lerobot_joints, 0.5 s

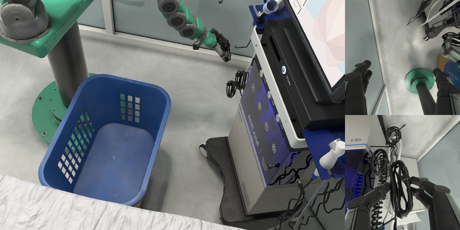R joints -34 22 3 25 0 -13 -93, 712 188 664, 67 40 -63, -51 86 0, 35, tips 0 -33 145, 12 23 146, -12 16 145. L joints 15 14 1 22 -2 16 78, 618 383 804, 0 0 -100, 7 -100 0, 126, tips 0 75 145, 12 -74 147, -12 -74 147. Camera 876 -955 1779, -18 54 -82, 92 39 5
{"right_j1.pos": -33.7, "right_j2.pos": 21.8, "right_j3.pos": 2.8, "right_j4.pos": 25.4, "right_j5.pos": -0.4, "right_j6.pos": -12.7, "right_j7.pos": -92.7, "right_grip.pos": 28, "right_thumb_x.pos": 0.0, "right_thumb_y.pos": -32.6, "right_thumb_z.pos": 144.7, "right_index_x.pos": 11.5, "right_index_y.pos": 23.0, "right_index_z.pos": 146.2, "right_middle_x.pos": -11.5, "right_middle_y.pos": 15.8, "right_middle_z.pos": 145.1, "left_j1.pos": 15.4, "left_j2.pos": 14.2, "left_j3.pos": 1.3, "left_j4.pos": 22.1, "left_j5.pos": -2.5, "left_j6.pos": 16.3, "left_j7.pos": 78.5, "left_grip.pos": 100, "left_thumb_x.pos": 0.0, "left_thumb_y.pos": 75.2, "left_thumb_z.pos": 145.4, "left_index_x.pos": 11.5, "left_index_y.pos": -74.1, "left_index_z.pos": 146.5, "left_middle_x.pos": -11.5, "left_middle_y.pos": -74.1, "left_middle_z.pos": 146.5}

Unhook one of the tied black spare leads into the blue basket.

{"right_j1.pos": -32.1, "right_j2.pos": 19.9, "right_j3.pos": 3.2, "right_j4.pos": 27.5, "right_j5.pos": 4.7, "right_j6.pos": -12.0, "right_j7.pos": -97.5, "right_grip.pos": 15, "right_thumb_x.pos": 0.0, "right_thumb_y.pos": -24.4, "right_thumb_z.pos": 143.8, "right_index_x.pos": 11.5, "right_index_y.pos": 12.8, "right_index_z.pos": 144.3, "right_middle_x.pos": -11.5, "right_middle_y.pos": 13.1, "right_middle_z.pos": 144.2, "left_j1.pos": 15.4, "left_j2.pos": 14.2, "left_j3.pos": 1.3, "left_j4.pos": 22.1, "left_j5.pos": -2.5, "left_j6.pos": 16.3, "left_j7.pos": 78.5, "left_grip.pos": 100, "left_thumb_x.pos": 0.0, "left_thumb_y.pos": 75.2, "left_thumb_z.pos": 145.4, "left_index_x.pos": 11.5, "left_index_y.pos": -74.1, "left_index_z.pos": 146.5, "left_middle_x.pos": -11.5, "left_middle_y.pos": -74.1, "left_middle_z.pos": 146.5}
